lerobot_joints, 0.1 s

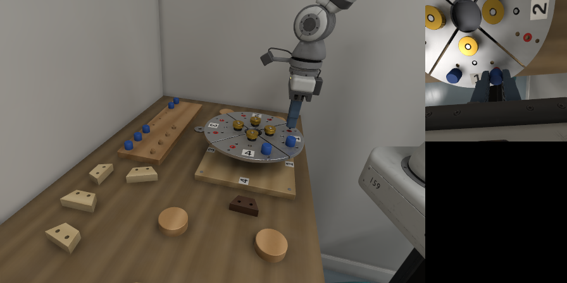R joints 40 11 139 0 30 -21, 311 -211 124, 0 0 -100, -32 -95 0, 20. Torso joints 554. Base. Camera 575 338 388, -10 -86 -51, -99 9 6
{"j1.pos": 40.1, "j2.pos": 10.7, "j3.pos": 139.4, "j4.pos": 0.1, "j5.pos": 30.0, "j6.pos": -21.4, "grip.pos": 18, "t1.pos": 553.5, "forward.pos": 0.0, "left.pos": 0.0, "turn_left.pos": 0.0}

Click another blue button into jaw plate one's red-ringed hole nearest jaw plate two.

{"j1.pos": 40.2, "j2.pos": 10.8, "j3.pos": 139.5, "j4.pos": 0.1, "j5.pos": 29.8, "j6.pos": -21.6, "grip.pos": 0, "t1.pos": 553.5, "forward.pos": 0.2, "left.pos": 0.0, "turn_left.pos": 0.0}
